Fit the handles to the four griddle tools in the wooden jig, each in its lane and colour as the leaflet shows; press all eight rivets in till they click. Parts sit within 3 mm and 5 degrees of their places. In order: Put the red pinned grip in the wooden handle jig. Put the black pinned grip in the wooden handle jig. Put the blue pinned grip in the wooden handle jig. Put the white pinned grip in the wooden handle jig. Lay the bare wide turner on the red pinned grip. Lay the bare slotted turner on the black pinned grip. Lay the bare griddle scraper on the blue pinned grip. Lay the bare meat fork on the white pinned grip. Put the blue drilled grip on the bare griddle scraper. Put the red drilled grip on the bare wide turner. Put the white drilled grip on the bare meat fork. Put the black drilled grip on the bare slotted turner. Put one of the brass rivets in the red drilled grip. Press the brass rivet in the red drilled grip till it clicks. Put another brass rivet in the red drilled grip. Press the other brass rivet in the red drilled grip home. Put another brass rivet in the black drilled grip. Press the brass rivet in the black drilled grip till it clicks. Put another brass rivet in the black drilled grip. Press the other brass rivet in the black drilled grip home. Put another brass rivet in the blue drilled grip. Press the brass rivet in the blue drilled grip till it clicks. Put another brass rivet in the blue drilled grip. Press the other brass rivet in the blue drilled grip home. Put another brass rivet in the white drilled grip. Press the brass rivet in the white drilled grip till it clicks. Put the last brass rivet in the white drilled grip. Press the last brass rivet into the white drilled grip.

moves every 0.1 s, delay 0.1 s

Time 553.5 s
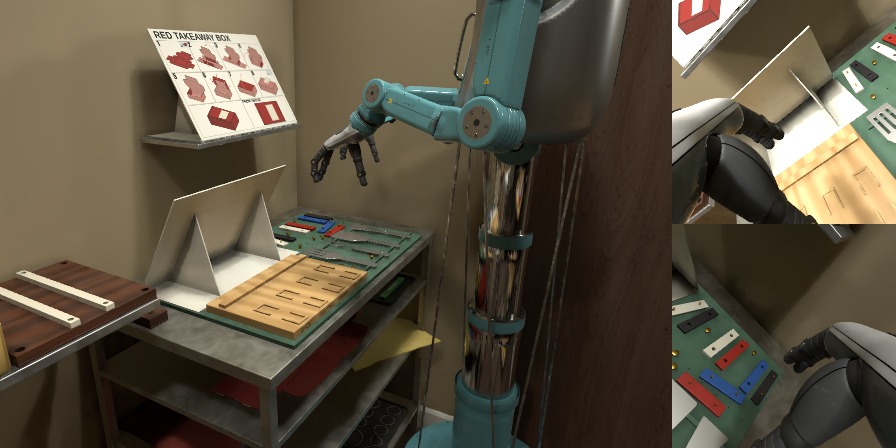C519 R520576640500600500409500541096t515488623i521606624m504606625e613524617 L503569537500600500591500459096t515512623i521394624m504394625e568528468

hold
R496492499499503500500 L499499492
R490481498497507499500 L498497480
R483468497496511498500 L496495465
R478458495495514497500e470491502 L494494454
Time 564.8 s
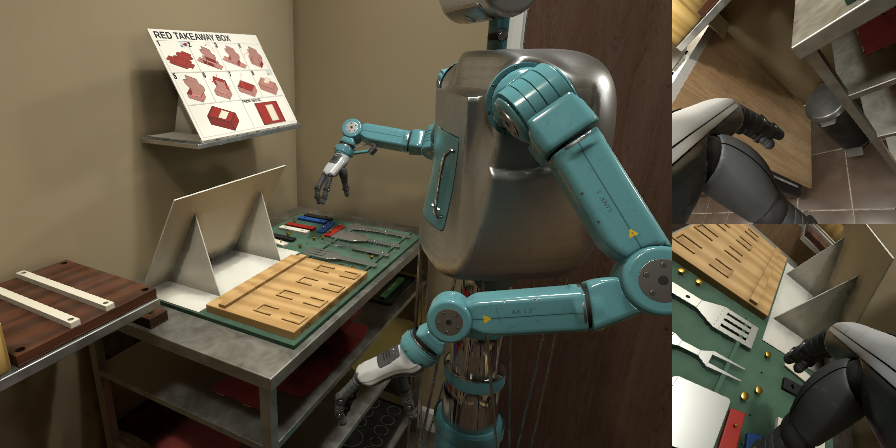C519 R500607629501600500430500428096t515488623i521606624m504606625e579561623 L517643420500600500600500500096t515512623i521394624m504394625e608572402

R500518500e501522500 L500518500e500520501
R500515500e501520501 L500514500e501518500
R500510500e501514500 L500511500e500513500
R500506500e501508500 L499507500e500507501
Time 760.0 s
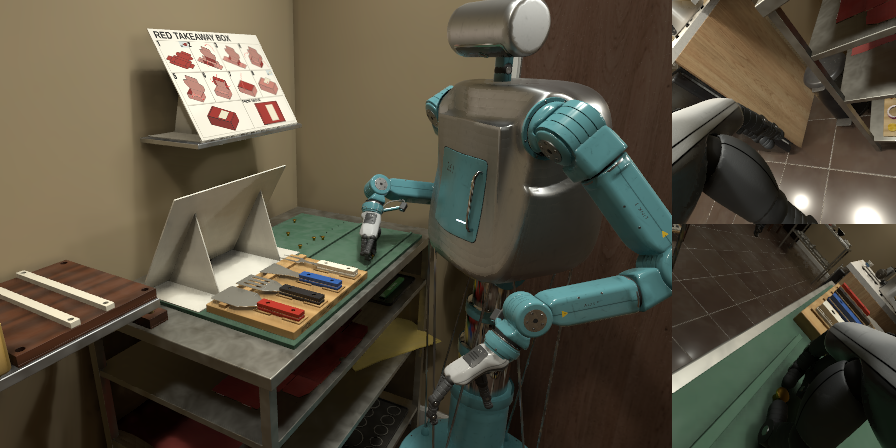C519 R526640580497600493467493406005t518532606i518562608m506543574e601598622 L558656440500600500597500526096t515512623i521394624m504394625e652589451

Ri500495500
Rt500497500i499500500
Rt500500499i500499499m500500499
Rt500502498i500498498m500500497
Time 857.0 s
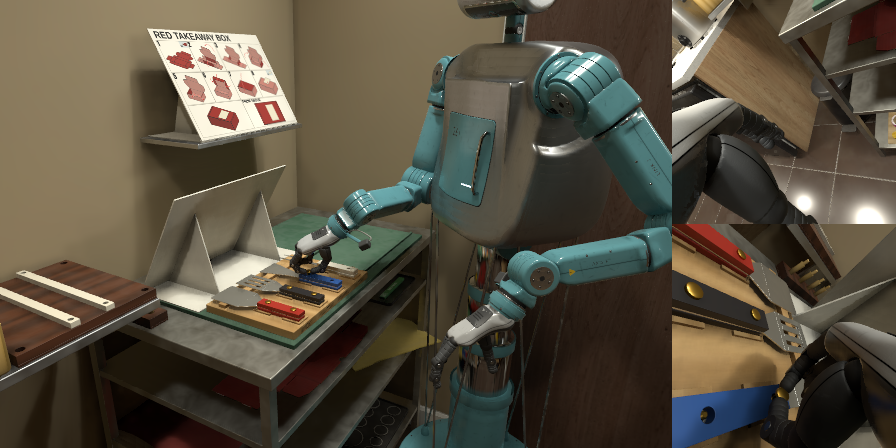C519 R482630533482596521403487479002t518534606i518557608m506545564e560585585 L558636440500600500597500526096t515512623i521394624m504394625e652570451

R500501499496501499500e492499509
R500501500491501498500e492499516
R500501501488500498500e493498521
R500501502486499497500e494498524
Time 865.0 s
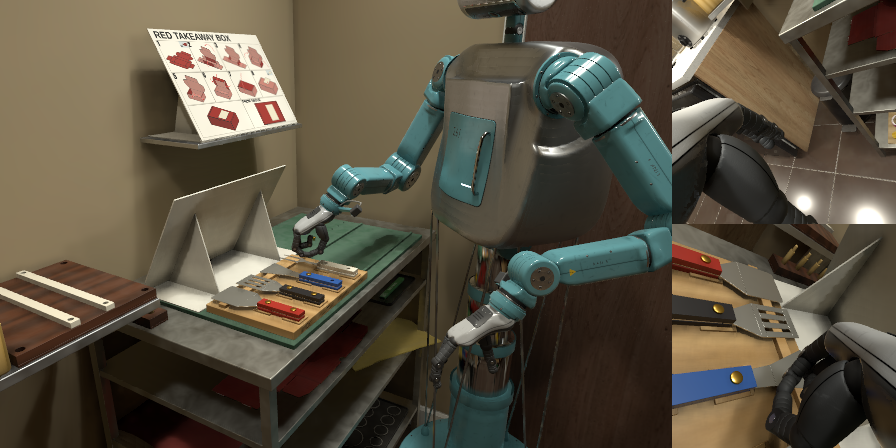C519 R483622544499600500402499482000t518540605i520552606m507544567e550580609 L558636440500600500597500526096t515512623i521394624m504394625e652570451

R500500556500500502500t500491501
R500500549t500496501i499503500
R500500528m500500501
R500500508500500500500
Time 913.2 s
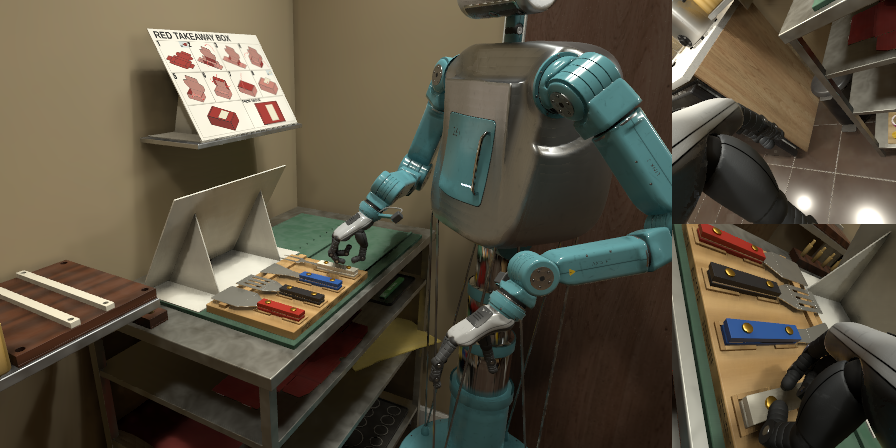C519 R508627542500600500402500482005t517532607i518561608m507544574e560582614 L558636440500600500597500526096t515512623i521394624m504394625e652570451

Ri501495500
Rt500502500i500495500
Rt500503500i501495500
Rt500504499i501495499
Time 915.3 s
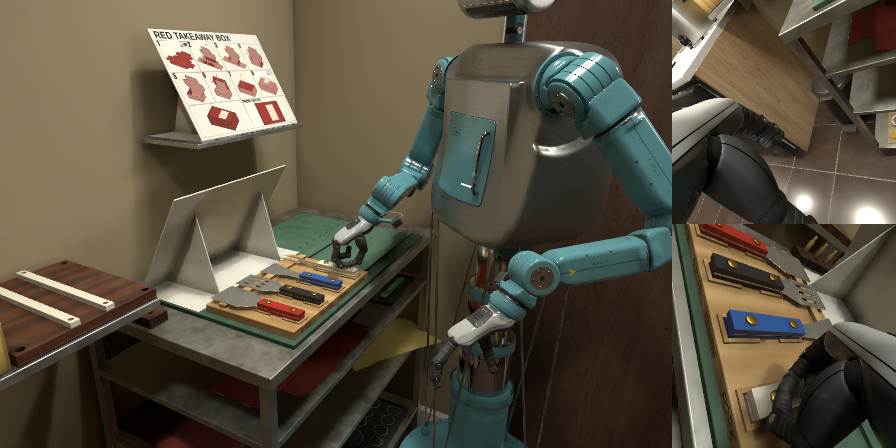C519 R508630542500600499402500482000t518541605i519551606m507544565e561582615 L558636440500600500597500526096t515512623i521394624m504394625e652570451

R501474520t501504500i501497500m500500501
R502476532t498486508i497517508m500498504
R502486525t496473510i496530509m499500506
R500495509t497471508i496531507m499500506
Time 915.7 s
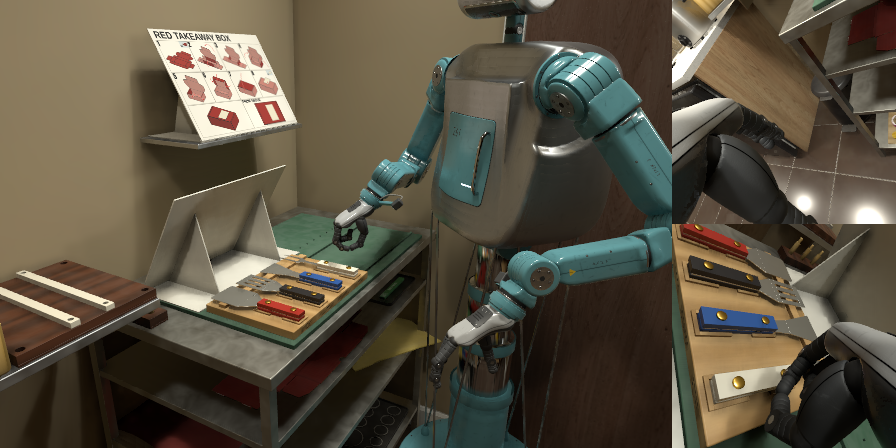C519 R509620552500600500402500482000t517536610i519558612m507543567e561579623 L558636440500600500597500526096t515512623i521394624m504394625e652570451

Rm500501506
Rt500491500
Rt500496500
Rt501498499m500500501
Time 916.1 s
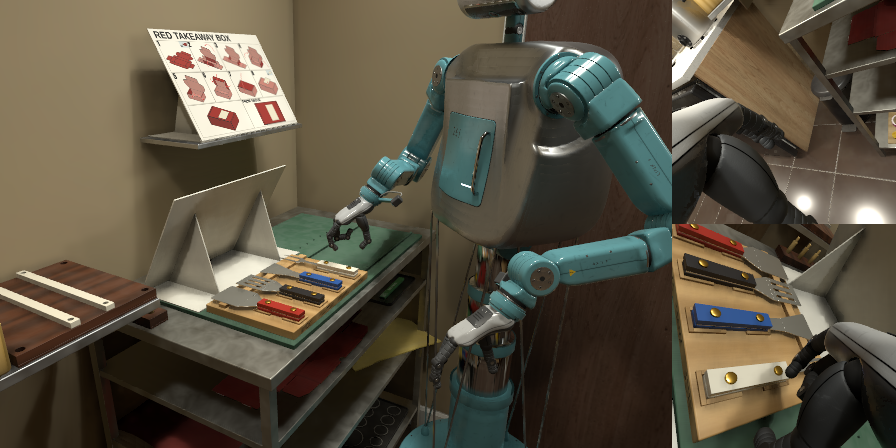C519 R509620552500600500402500482038t514511616i515583616m507543574e561578625 L558636440500600500597500526096t515512623i521394624m504394625e652570451

Re490495504
Re476487510
Re467481512
Re466479510
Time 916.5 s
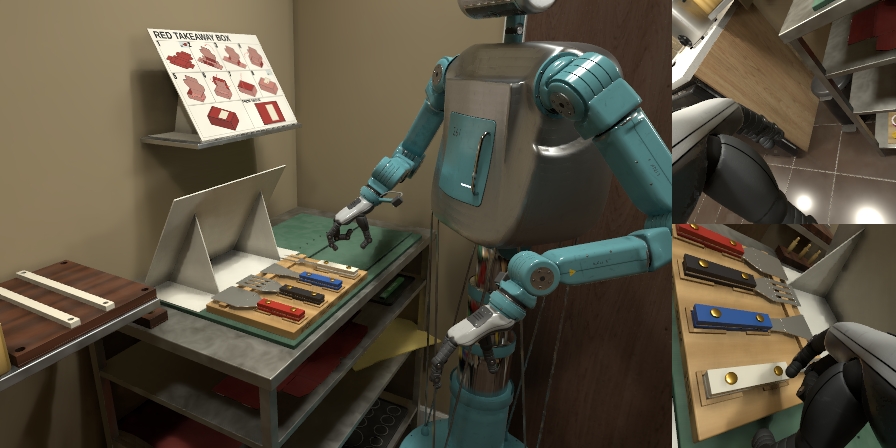C519 R509620552500600500402500482039t515509615i515584616m507543574e556576627 L558636440500600500597500526096t515512623i521394624m504394625e652570451

Re467478507
R500500500e468478504
Re470477502
Re471477500
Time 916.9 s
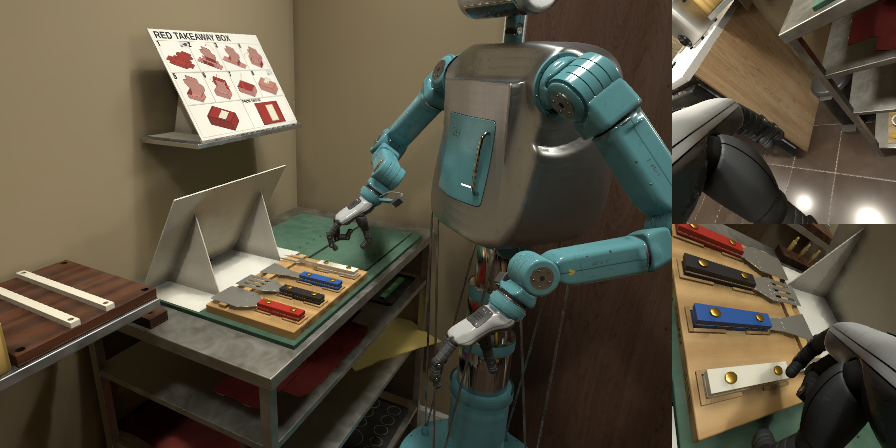C519 R509620552500600500402500482039t515509615i515584616m507543574e542567630 L558636440500600500597500526096t515512623i521394624m504394625e652570451

Re472477498
Re473477495
Re474476493
Re475476491
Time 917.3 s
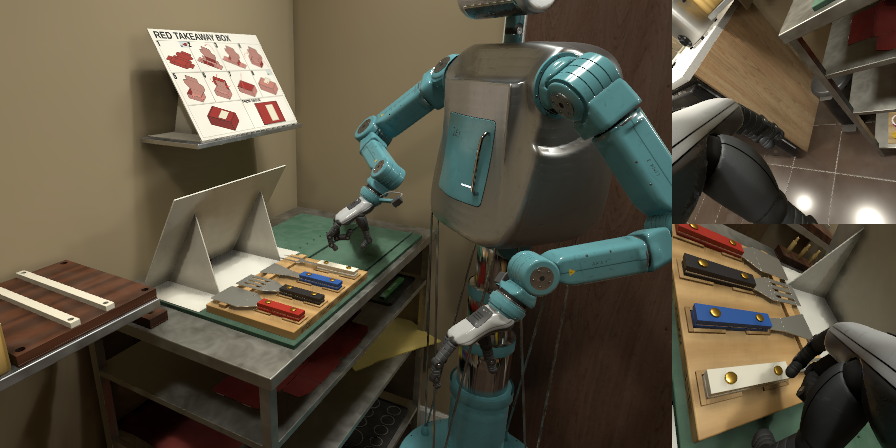C519 R509620552500600500402500482039t515509615i515584616m507543574e530557629 L558636440500600500597500526096t515512623i521394624m504394625e652570451

Re476475489
Re477475487
Re477474484
Re478473481
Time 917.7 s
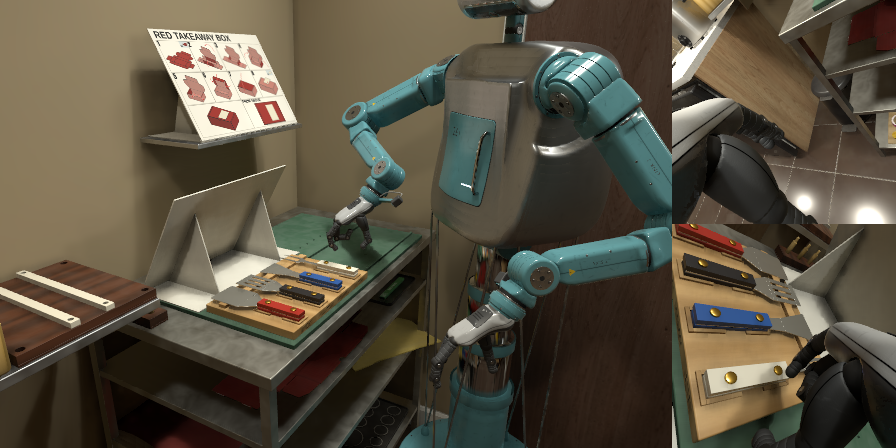C519 R509620552500600500402500482039t515509615i515584616m507543574e520546625 L558636440500600500597500526096t515512623i521394624m504394625e652570451

Re484479484
hold
hold
hold
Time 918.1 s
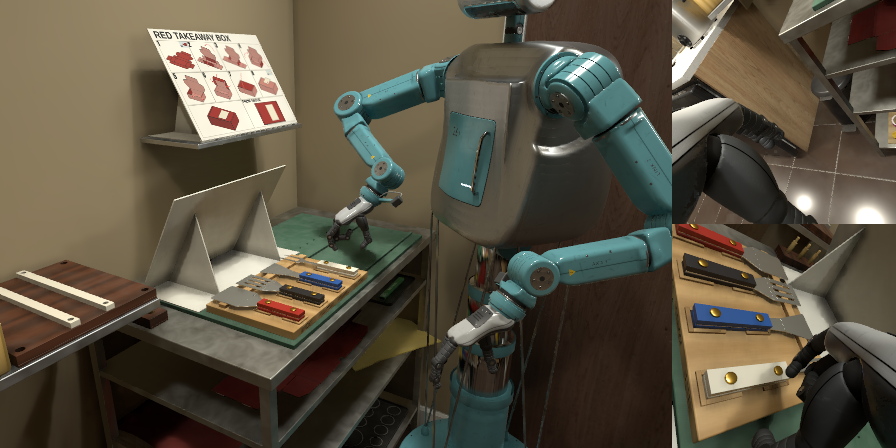C519 R509620552500600500402500482039t515509615i515584616m507543574e513538619 L558636440500600500597500526096t515512623i521394624m504394625e652570451

hold
R501494521
R502488542
R503486551
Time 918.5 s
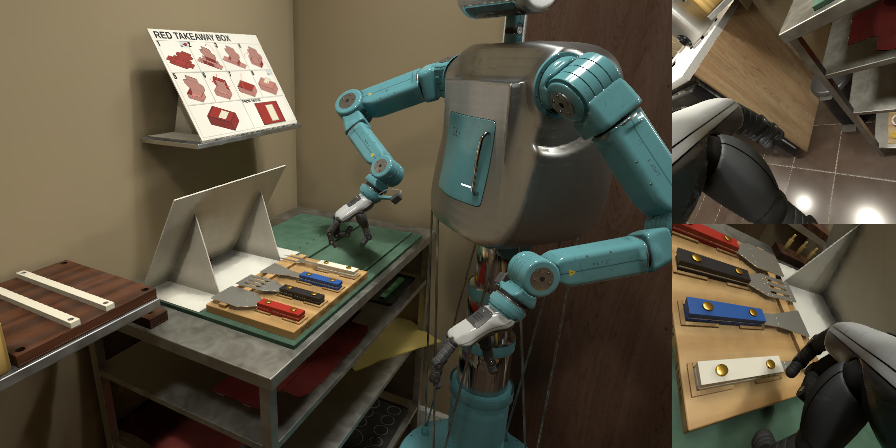C519 R509619555500600500402500482039t515509615i515584616m507543574e514537622 L558637439500600500597500526096t515512623i521394624m504394625e652570451

R504486550e533483554
R503486548e542484554
R503487547e545482547
R502489539
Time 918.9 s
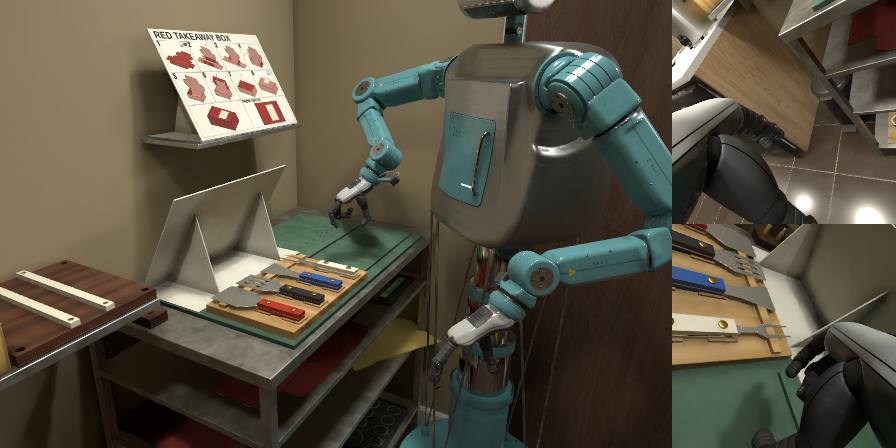C519 R510612580500600500402500482039t515509615i515584616m507543574e528529646 L558636440500600500597500526096t515512623i521394624m504394625e652570451

R502492528
R501496514
R500499505
hold
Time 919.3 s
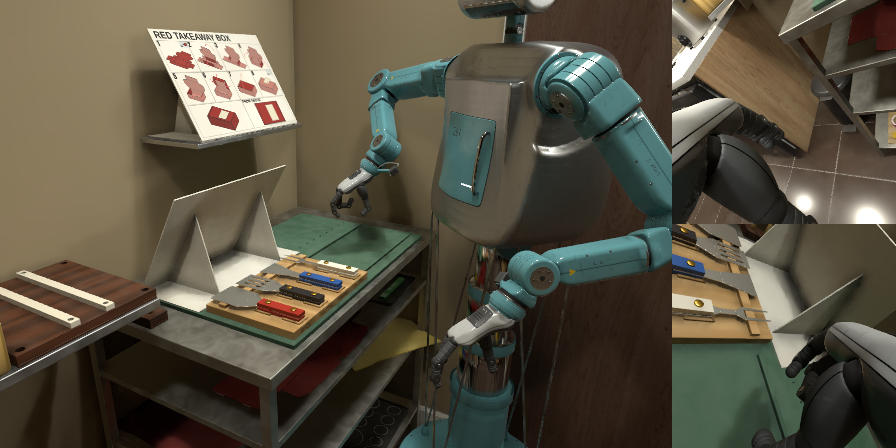C519 R511609590500600500402500482039t515509615i515584616m507543574e541523657 L558636440500600500597500526096t515512623i521394624m504394625e652570451

hold
hold
hold
hold
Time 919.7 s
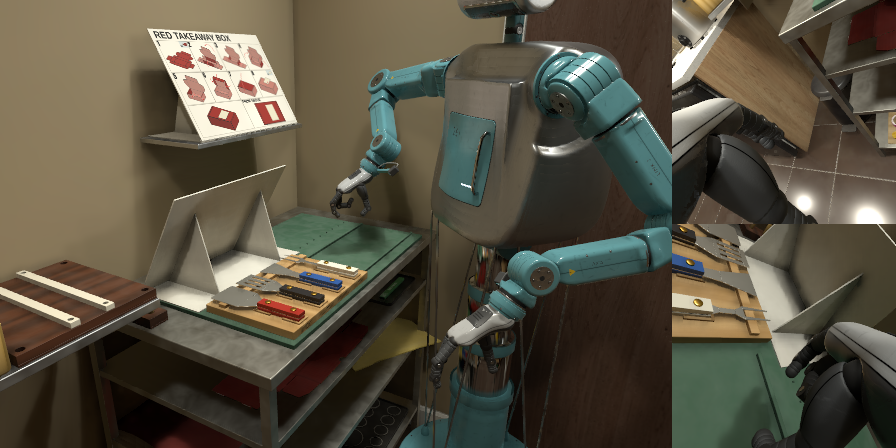C519 R511609590500600500402500482039t515509615i515584616m507543574e541523657 L558636440500600500597500526096t515512623i521394624m504394625e652570451

hold
hold
hold
hold
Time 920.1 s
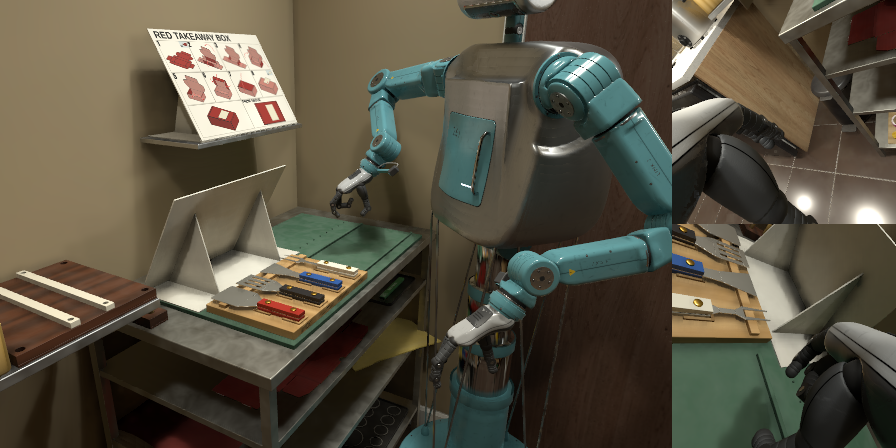C519 R511609590500600500402500482039t515509615i515584616m507543574e541523657 L558636440500600500597500526096t515512623i521394624m504394625e652570451

done
